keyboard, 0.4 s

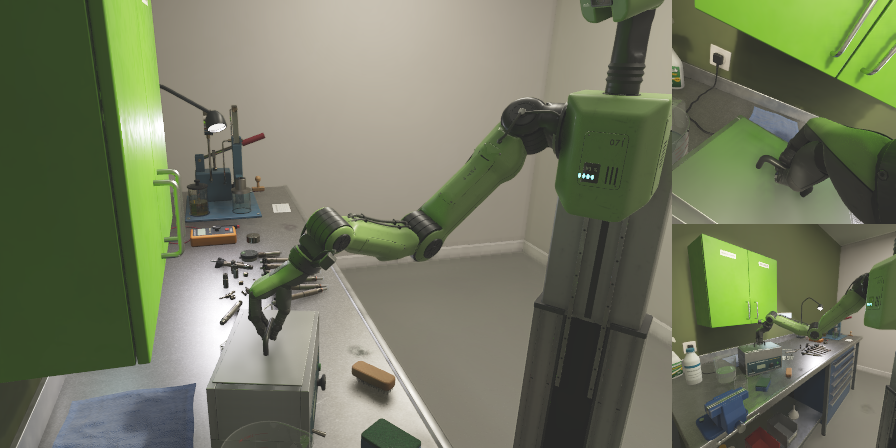R -119 504 833, -3 99 -15, -100 -3 -1, 0, tips 15 42 124, 21 54 125, 4 50 124, -12 49 122. Camera 701, 0 33 94, 100 -1 0

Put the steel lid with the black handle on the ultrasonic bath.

> r3 z3 thumb 0 -11 2 index 0 10 2 middle 0 6 1 ring 0 7 1
